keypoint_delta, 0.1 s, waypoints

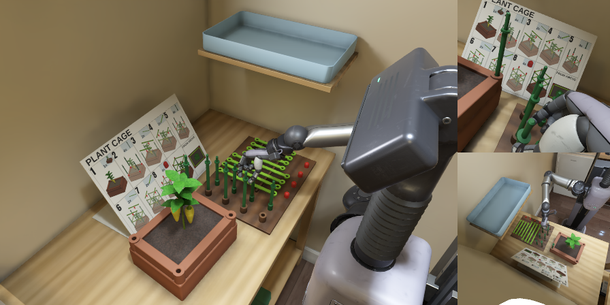R 61 734 748, -32 88 -35, -74 0 68, 15, tips 12 20 104, 12 58 106, 5 37 62, -9 34 55. Base. Camera 1657, 1 65 76, 100 -1 0

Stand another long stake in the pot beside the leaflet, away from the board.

R500517500492501508508501493t500506500i501489500m500500500r500500500 B500500500
